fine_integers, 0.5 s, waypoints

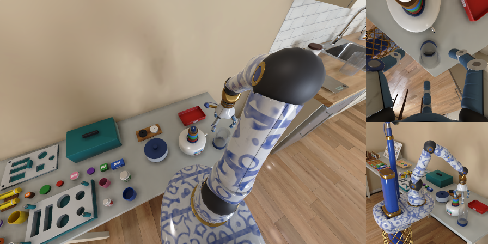R 384 -191 226, 1 0 -100, 46 -89 1, 100, tips 0 -58 146, 50 29 147, -50 29 146. Base. Head -17 53. Camera 11 130 829, 58 -17 -80, -29 -96 0
38356,-19132,22642,30462,7478,147,9972,0,-5809,14633,4973,2889,14689,-5019,2901,14643,0,0,0,-2918,9197

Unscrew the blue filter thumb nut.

40598,-11265,25680,30194,-8830,2,10071,0,-5827,14632,5031,2872,14677,-5064,2937,14637,-10,13,0,-2914,9197
